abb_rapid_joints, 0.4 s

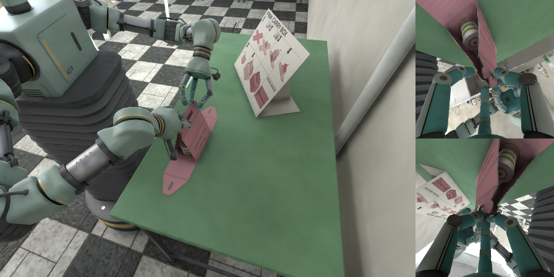R joints 65 58 -62 111 -92 66 36, 487 -150 967, 16 75 -64, -98 21 0, 1, tips 0 -9 146, 3 7 147, -7 6 147. L joints 68 19 -57 86 -111 95 17, 508 -55 959, -17 -69 -71, 97 -24 0, 41, tips 0 28 147, 25 -14 147, -25 -14 147. Torso joints 333. Base. Camera 657 -609 1438, -12 64 -76, 99 12 -6
T_ROB_R: MoveAbsJ [64.5,58.2,-62.2,111.0,-91.7,66.1,36.5], vmax, fine, tool0;
T_ROB_R: g_MoveTo 1.2;
T_ROB_R: Set_thumb [0.0,-9.1,146.2];
T_ROB_R: Set_index [3.3,7.0,146.8];
T_ROB_R: Set_middle [-6.6,5.9,146.5];
T_ROB_L: MoveAbsJ [67.5,19.0,-57.2,85.8,-111.2,95.0,16.7], vmax, fine, tool0;
T_ROB_L: g_MoveTo 40.8;
T_ROB_L: Set_thumb [0.0,27.7,146.9];
T_ROB_L: Set_index [25.3,-14.4,146.7];
T_ROB_L: Set_middle [-24.7,-13.9,147.1];
Set_torso [333.2];
Set_base [0.0,0.0,0.0];

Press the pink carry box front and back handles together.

T_ROB_R: MoveAbsJ [64.4,58.2,-62.4,110.8,-92.0,66.0,36.6], vmax, fine, tool0;
T_ROB_R: g_MoveTo 37.9;
T_ROB_R: Set_thumb [0.0,17.9,127.2];
T_ROB_R: Set_index [-28.3,-16.7,114.0];
T_ROB_R: Set_middle [25.4,-14.3,116.3];
T_ROB_L: MoveAbsJ [64.7,17.9,-56.9,84.6,-113.3,94.2,15.1], vmax, fine, tool0;
T_ROB_L: g_MoveTo 22.5;
T_ROB_L: Set_thumb [0.0,17.7,146.9];
T_ROB_L: Set_index [18.0,-10.4,146.7];
T_ROB_L: Set_middle [-15.1,-9.1,147.1];
